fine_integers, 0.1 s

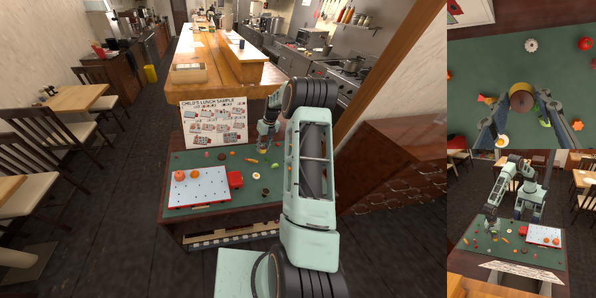R 636 -34 93, 0 -1 -100, 37 -93 1, 45. Base. Camera 1 142 707, 70 6 -71, 8 -100 0
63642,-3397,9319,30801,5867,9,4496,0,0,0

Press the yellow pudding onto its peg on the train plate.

61095,602,10219,30749,6136,10,3533,-14,-11,0
